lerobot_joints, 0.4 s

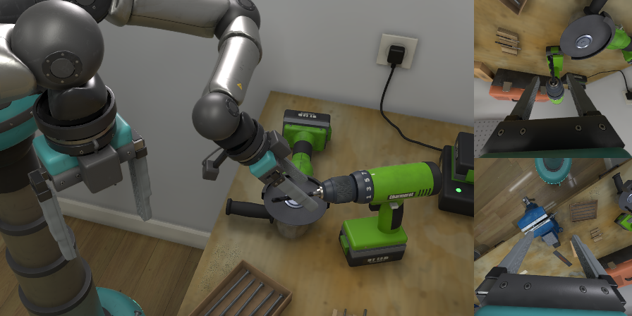R joints 111 12 -90 82 -70 97 -108, 400 34 407, 0 0 -100, 0 100 0, 80. L joints 17 68 -33 129 25 -102 107, 354 389 200, 33 56 -76, -89 45 -6, 57. Torso joints 367. Camera 774 -69 859, -58 43 -69, 59 81 1
{"right_j1.pos": 111.1, "right_j2.pos": 11.7, "right_j3.pos": -90.1, "right_j4.pos": 82.4, "right_j5.pos": -70.0, "right_j6.pos": 96.8, "right_j7.pos": -108.2, "right_grip.pos": 100, "left_j1.pos": 16.8, "left_j2.pos": 68.0, "left_j3.pos": -33.4, "left_j4.pos": 128.6, "left_j5.pos": 24.7, "left_j6.pos": -102.3, "left_j7.pos": 107.0, "left_grip.pos": 71, "t1.pos": 366.8}

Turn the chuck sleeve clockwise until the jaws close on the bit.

{"right_j1.pos": 111.1, "right_j2.pos": 11.7, "right_j3.pos": -90.1, "right_j4.pos": 82.3, "right_j5.pos": -70.0, "right_j6.pos": 96.8, "right_j7.pos": -108.2, "right_grip.pos": 100, "left_j1.pos": 14.0, "left_j2.pos": 63.8, "left_j3.pos": -42.4, "left_j4.pos": 127.8, "left_j5.pos": -1.3, "left_j6.pos": -104.8, "left_j7.pos": 112.7, "left_grip.pos": 90, "t1.pos": 366.8}
